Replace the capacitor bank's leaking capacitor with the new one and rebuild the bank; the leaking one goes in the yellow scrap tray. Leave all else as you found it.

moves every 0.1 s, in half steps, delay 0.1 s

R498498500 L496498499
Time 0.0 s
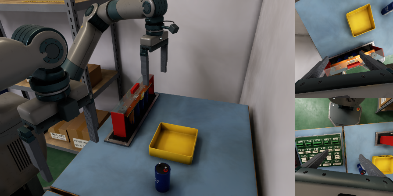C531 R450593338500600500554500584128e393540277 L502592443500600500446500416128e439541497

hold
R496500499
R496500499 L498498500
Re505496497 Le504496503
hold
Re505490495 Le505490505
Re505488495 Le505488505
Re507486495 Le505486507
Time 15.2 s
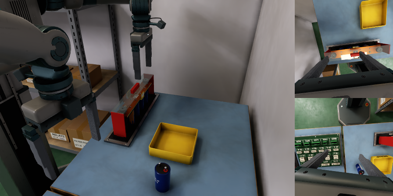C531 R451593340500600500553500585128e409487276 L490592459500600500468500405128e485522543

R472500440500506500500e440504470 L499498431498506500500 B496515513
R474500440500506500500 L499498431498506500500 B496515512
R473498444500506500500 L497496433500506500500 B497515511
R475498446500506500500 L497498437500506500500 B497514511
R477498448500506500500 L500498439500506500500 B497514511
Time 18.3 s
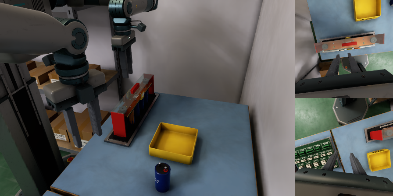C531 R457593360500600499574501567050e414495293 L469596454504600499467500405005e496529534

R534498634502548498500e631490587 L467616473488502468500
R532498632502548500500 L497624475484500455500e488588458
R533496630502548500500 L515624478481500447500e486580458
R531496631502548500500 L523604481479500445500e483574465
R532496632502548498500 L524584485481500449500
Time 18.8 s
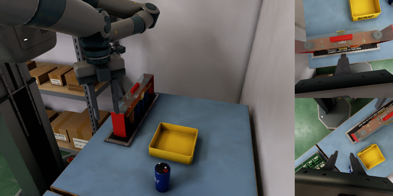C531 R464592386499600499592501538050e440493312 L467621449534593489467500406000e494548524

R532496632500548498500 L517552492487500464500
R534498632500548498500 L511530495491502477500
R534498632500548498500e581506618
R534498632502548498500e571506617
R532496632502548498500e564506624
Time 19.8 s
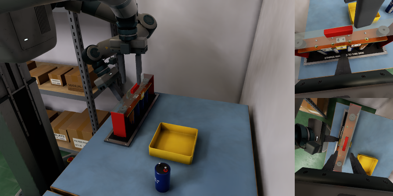C531 R479593437500600499597500475050e468495356 L470629448549585482467500406000e491557522

R507530537
R502522514
hold
R498504500502500500500
hold
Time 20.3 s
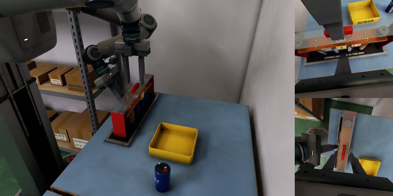C531 R481598444500600499594500467050e472500366 L470629448549585482467500406000e491557522

hold
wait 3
R496496497
R494496497
R494496497
hold
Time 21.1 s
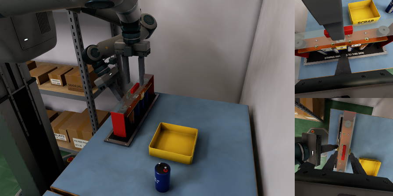C531 R480598444500600500594500467050e471500365 L470629448549585482467500406000e491557522

hold
R496512499 L508516497
R496526499 L517532492
R496534499 L521540493e495504503
R498532500 L515538494
R498522498 L507528495
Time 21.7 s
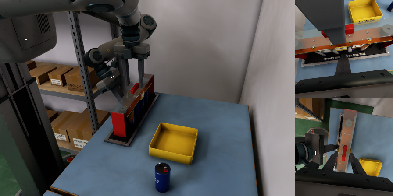C531 R480601444500600500594500467050e472502366 L472633447549585482467500406000e490558523

R496514497 L500518498
L500514498
hold
hold
R500498498500500500460
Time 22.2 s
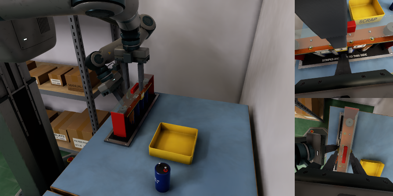C531 R480604444500600500594500467050e472504366 L473635447550585482467500406000e490558523

R500498498500500500460
R500498500500500500465
hold
R496496499
R496488499
R496480499
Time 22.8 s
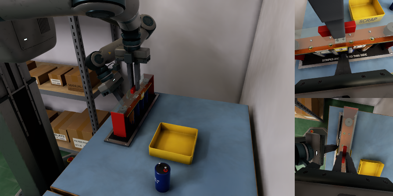C531 R480605444500600500594500467013e472504366 L473635447550585482467500406000e490558523

R496470499
R496458499
R496458499
R498460500
R500468500
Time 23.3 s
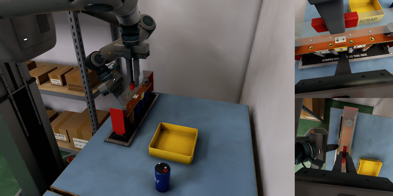C531 R480599444500600500594500467013e471500365 L473635447550585482467500406000e490558523

R500478498
hold
hold
hold
hold
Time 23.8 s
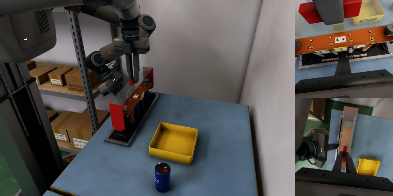C531 R480595444500600500594500467013e471499365 L473635447550585482467500406000e490558523

hold
hold
R500500498
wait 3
R500472500 L490494503503500506500
R500442498e492458497 L481470509508502515500
R503402496 L462438525518512531500
R504380488 L452408542527528540540e541376526
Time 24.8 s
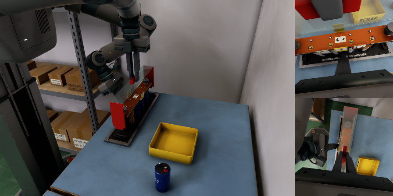C531 R481591444500600500594500467013e470493364 L472633448545588484466501406000e492554524

R523382465 L458394559535556541540
R545404436 L472392571539584538529
R566442414 L488396571536600533500
R576470403 L497402568530604530500
R579490398 L502414561525606526500
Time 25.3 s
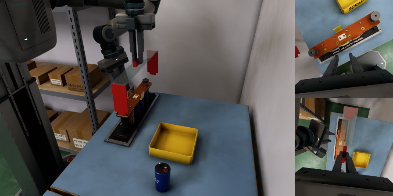C531 R487572436500600500594500467013e466484356 L467615459519598493431508428044e497527532

R579496398 L505426553519608521500e480374558
R579498394 L510442542514612516500e479400548
R584498390 L518460531509616511500e480426532
R588498387 L523476521505620507500
R590500385 L529488512504624503500
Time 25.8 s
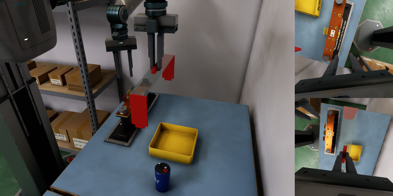C531 R506571412499600500594501467013e460489340 L469600470501600499400501508044e493500545

R590498385e488516470 L531494508502624500500
R588498385 L531498506502626500500
R588496385 L531500506500626500500
R588498385 L531500506500626500500e495480503
R588502385 L531498506500624498500e496478501
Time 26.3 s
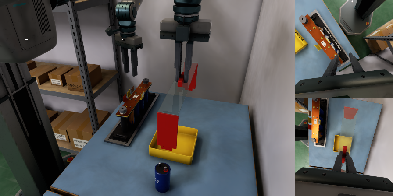C531 R525571388499600500594501467013e458493335 L476599471499600500443500582044e492495547

R588512387 L531498506500624498500e496480499
R581534396 L531498506500624500500e496484501
R571564411 L531498506500626500500
R551596434 L531500506500626500500e496514516
R531620462 L531500506500626500500e498520518
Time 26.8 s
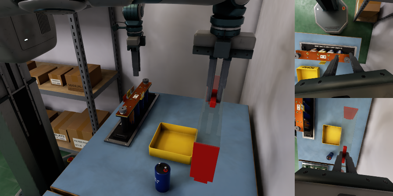C531 R542578366499600501594501467013e462502338 L483599473500600500528500596044e491492548

R512628484 L531500506500624500500e498516514
R503622496 L531500506500622498500e499504506
R498602500 L525512506500608498500e502506500
R498574502 L520530505500584498500e505516495
R498546502 L510538503500554500500
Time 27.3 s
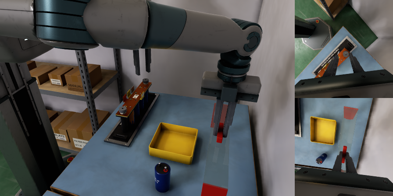C531 R545602362499600500594501467013e464516341 L490601474500600500590500543044e490494549

R496526501 L506530501
R496510499 L500516500
hold
R496500499 L496502499
hold
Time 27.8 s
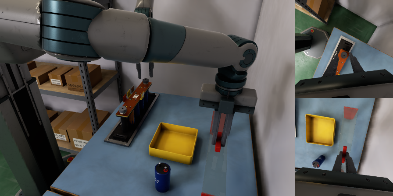C531 R545607363500600500594500467013e464519341 L491606474500600500596500526044e491497549

hold
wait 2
R496498501
R494498501
hold
hold
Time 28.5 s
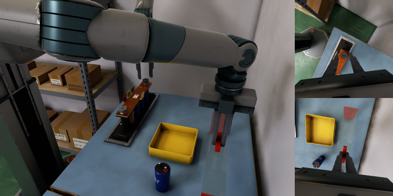C531 R544607363500600500594500467013e464518341 L491606474500600500596500527044e491497549

hold
R496500499500500500531
hold
hold
hold
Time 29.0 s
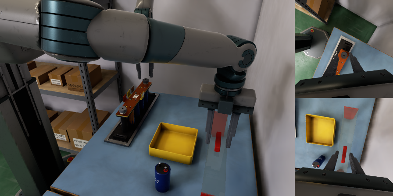C531 R544607363500600500594500467044e464519341 L491606474500600500596500527044e491497549

R498494502
R496472501
R491450505500506500500
R465442519500530500500
R436448540500558500500
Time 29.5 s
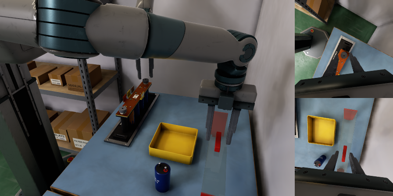C531 R544603363500600500594500465044e463517340 L491606474500600500596500527044e491497549

R412466555500578500500
R403482561500590500500e472458456
R396494565502594500500e480464467
R394500568502598500500
R392502570502600500500
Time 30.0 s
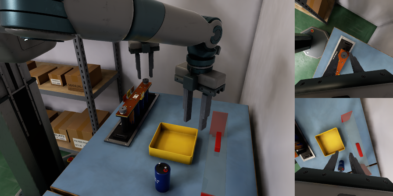C531 R527597375501600499560499420044e458507331 L491606474500600500596500527044e491497548

R392502570502600500500
R392500570502600500500
R392500570502600502500
R392500568502600502500
R394500568502602502500e505484511
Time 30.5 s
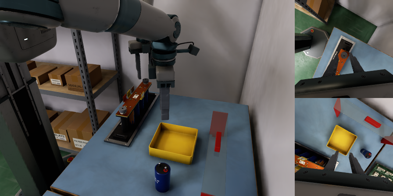C531 R503598391501600500486500401044e455500327 L491606474500600500596500527044e491497548

R394502568502602502500e509482519
R394500568502600500500
R394500568500600500500
R392504568500600502500
R392508568502600502500
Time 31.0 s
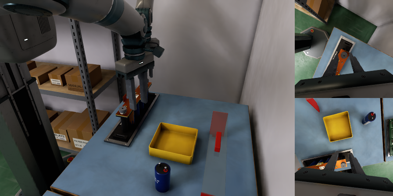C531 R482599406501600500425500434044e457497332 L491606474500600500596500527044e491497548

R410520556502584502500e523516535
R436536540502560500500
R463540521500534500500
R483530508
R494516503
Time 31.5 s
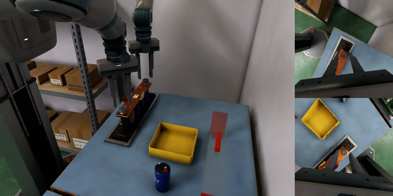C531 R470604414501600500405501469044e461500337 L491606474500600500596500527044e491497548

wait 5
R498498498
hold
R498498498
hold
hold
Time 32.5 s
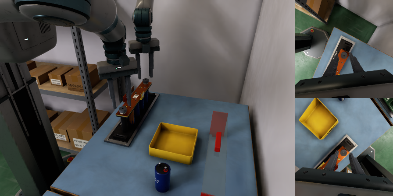C531 R470606414500600500405500470044e461502338 L491606474500600500596500527044e491497548

R500512498 L498512500
R500524498 L498524498
R500532498 L498532498
R498530498 L500528498
R498520498 L498520498
hold
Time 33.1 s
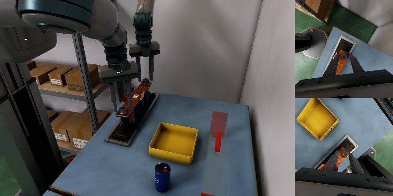C531 R470611414500600500404500470044e462506338 L491611474500600500596500527044e492500547

hold
R498500500500500500460 L498500500500500500460
R498500500500500500460 L498500500500500500460
R498500500500500500471 L498498500500500500467
hold
